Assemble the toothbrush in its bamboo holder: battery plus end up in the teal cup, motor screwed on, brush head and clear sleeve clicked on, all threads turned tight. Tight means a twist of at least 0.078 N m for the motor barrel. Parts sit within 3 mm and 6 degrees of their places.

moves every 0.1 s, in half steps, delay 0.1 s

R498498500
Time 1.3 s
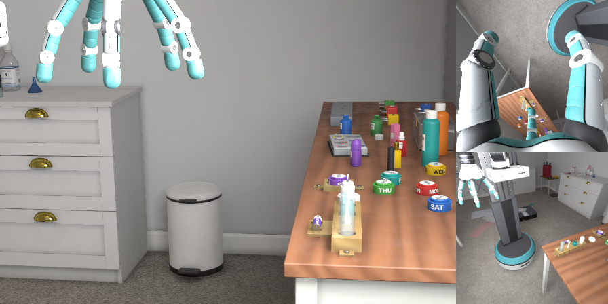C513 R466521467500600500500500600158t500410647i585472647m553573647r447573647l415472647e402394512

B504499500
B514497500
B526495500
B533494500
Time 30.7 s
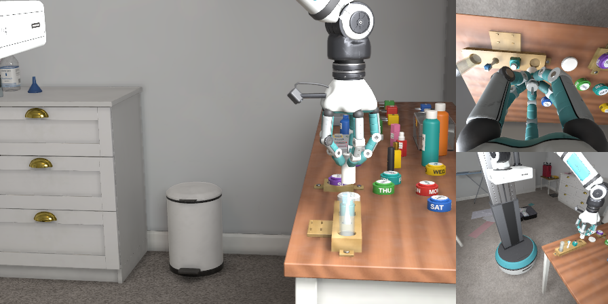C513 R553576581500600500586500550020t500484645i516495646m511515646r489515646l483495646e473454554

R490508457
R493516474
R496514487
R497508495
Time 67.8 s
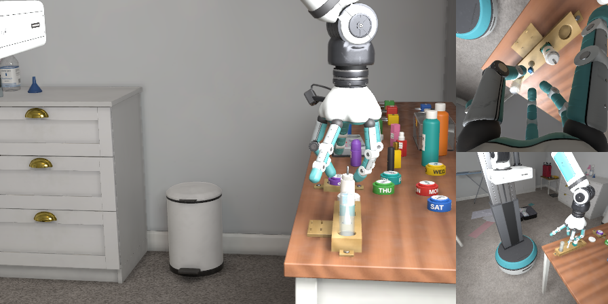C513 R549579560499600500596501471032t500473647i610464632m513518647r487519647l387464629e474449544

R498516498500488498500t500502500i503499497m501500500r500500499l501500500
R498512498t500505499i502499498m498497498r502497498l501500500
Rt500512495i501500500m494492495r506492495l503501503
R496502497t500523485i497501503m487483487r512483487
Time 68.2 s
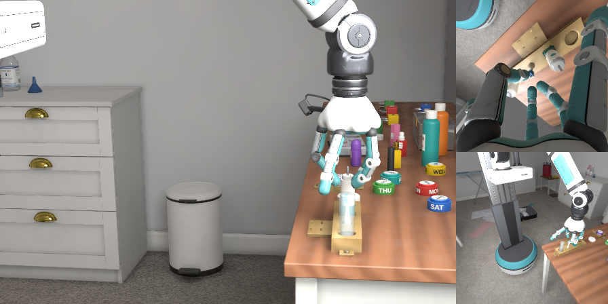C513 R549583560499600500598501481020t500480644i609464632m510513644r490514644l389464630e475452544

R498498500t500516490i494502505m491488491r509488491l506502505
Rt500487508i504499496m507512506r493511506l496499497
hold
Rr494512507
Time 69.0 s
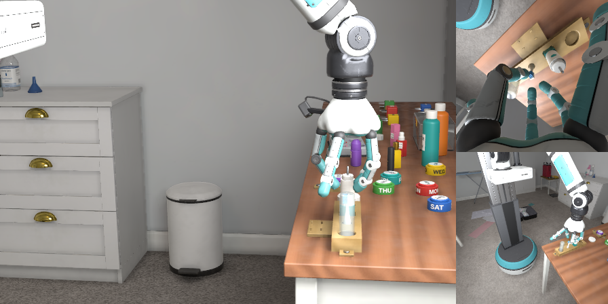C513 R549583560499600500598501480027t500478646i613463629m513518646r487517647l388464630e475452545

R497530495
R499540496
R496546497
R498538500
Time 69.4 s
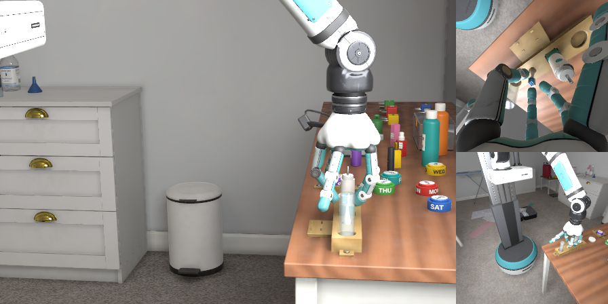C513 R549592560499600500598501480027t500478646i613463629m513518646r487517647l388464630e477459545

R498526500
R498516498
R496510497
hold
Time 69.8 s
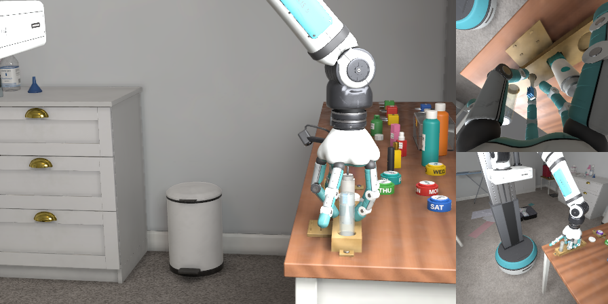C513 R549597560499600500598501480027t500478646i613463629m513518646r487517647l388464630e477463545

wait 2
Rt500503500m498498500r502497500
Rt500504500m498496500r503496500
Rt500504500m498496500
Rt500504500m497496500r503495499
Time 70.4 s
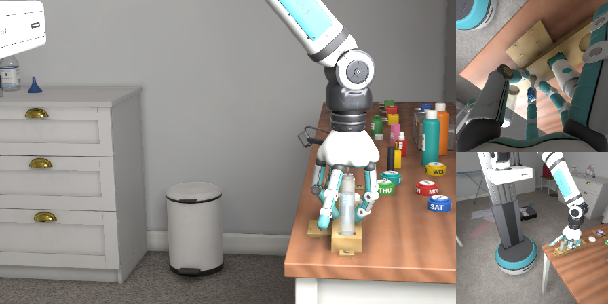C513 R549597560499600500598501480022t500481646i613463629m511516646r489515647l388464630e477463545

Rt500504500m497496500r503495499
Rt500504500m497496500r503496500
Rt500504500m497496500r503497500
Rt500504500m497496500r503497500
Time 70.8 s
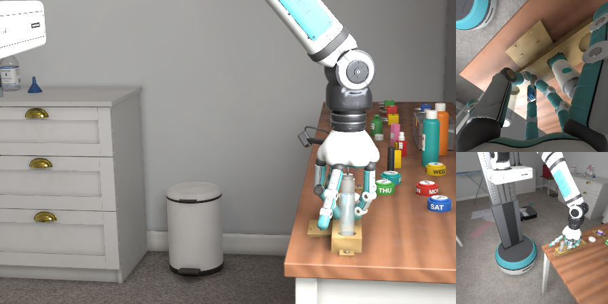C513 R549597560499600500598501480011t500486646i613463629m508511647r492510647l388464630e477463545

Rt500504500m497496500r503496500
Rt500504500m496495500r503496500
Rt500501499m499498499r501499499
Rt500510493i497501503m494492493r506492493l501500500
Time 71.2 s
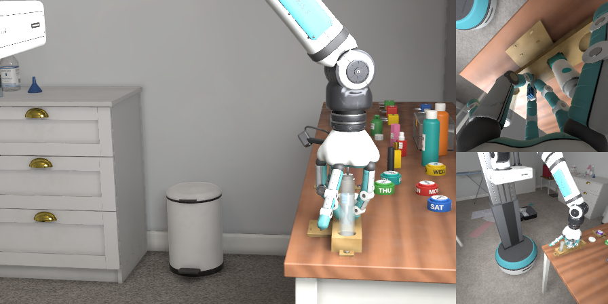C513 R549597560499600500598501480005t500488647i613463629m506509648r494508648l388464630e477463545

Rt500520486i495502504m489485487r511486487l503501503
Rt500525482i494502505m486481483r514482484l506502505
Ri494502505r513483485l506502505
Rt500523483i494502505l506502505
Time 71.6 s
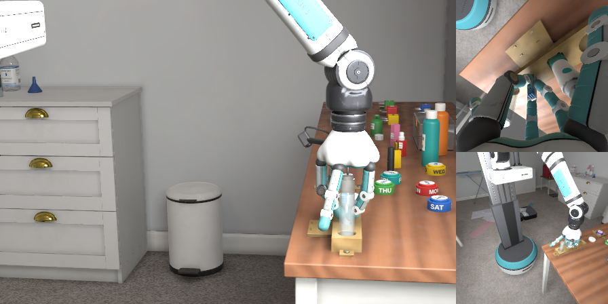C513 R549597560499600500598501480002t500491645i608465633m506508646r495507646l393466635e477463545

Ri494502505l506502505
Ri494502504
Ri494502504
R498494498i493502504
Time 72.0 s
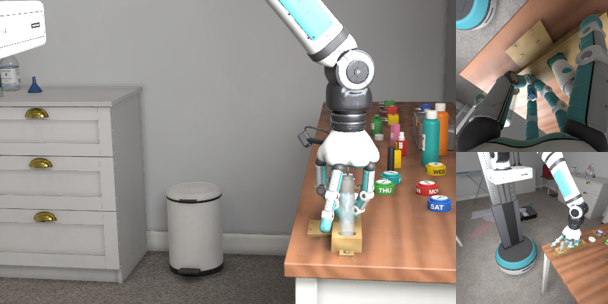C513 R549597560499600500598501480002t500491645i601467639m506508646r495507646l400468640e477463545

R498488498i493502504
R498478500i493502504
R496466499i494502503
R498448498
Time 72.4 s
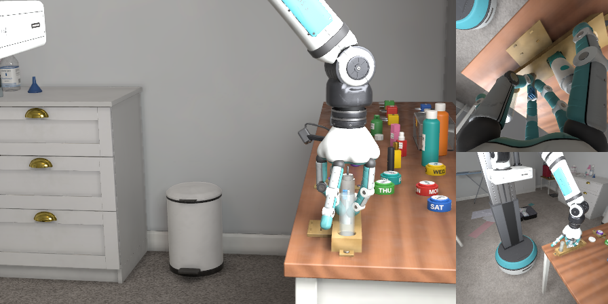C513 R549594560499600500598501480002t500491645i593470643m506508646r495507646l400468640e477459545

R498430498500502500500
R498420500500506500500
R498414500500510500500
R501418515500512500500
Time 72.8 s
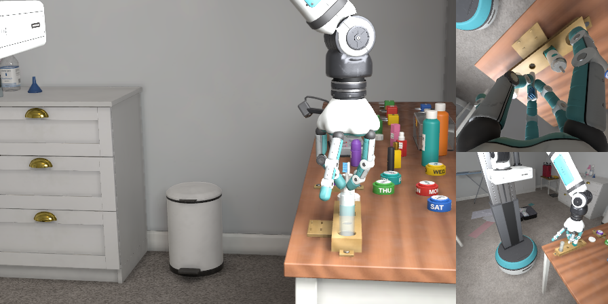C513 R549579560500600500597500477002t500491645i590471644m506508646r495507646l400468640e473447544

R505432538500512500500
R506458552500508500500
R508486553502504500500
R506506540
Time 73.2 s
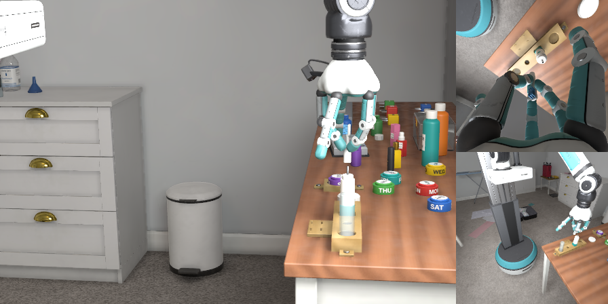C513 R550567569500600500596500470002t500491645i590471644m506508646r495507646l400468640e471444548

R502514521500502500500
R499510506i499500501m486480483r512483486
R500504502
R498500500
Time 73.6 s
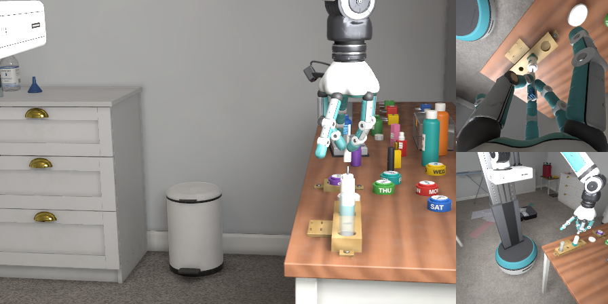C513 R551569573500600500595500469002t500491645i590471645m506508646r495507646l400468640e472447550

hold
hold
hold
R498502498
R498506498
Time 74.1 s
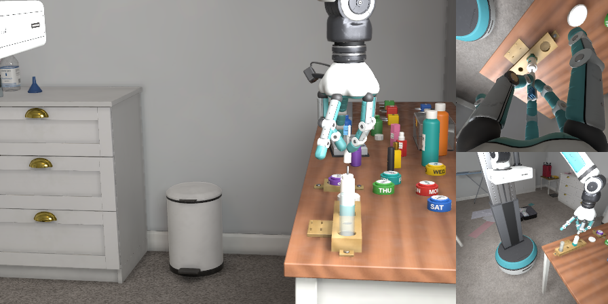C513 R551570573500600500595500469002t500491645i589471645m506508646r495507646l400468640e472447550

R498508498
R498510498
R498508498
R498506500
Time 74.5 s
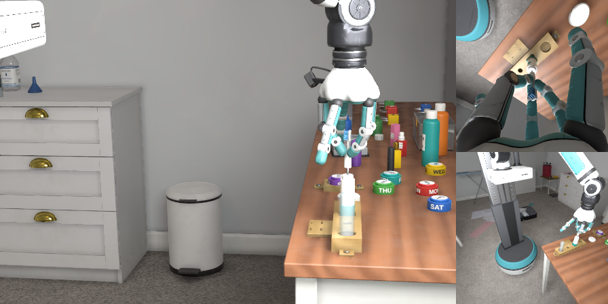C513 R552572573500600500595500469002t500491645i589471645m506508646r495507646l400468640e472449550

hold
hold
R496500497
hold
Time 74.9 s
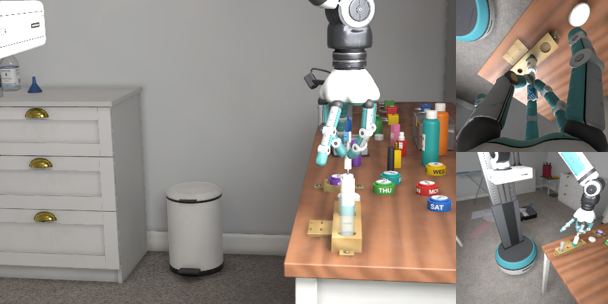C513 R552572573500600500595500469002t500491645i589471645m506508646r495507646l400468640e472449550

hold
R496504497
R496508497
R496514497
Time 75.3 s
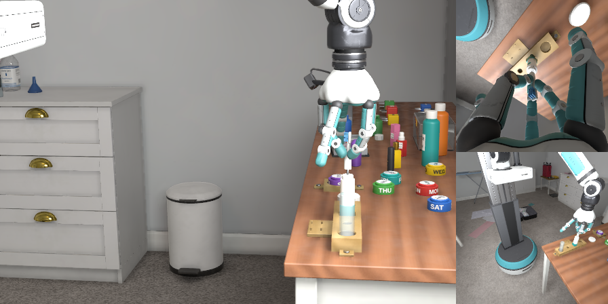C513 R552573573500600500595500469002t500491645i589471645m506508646r495507646l400468640e473449550

R496518499t500522484m487479482
R498518500
R496522497
R496522497
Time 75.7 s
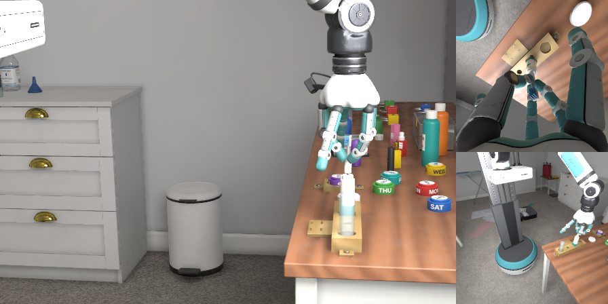C513 R552575573500600500595500469002t500491645i589471645m506508646r495506646l400468640e473451551

R496520499t500522483m486482484r513483485
hold
hold
hold
R494514499500498502500
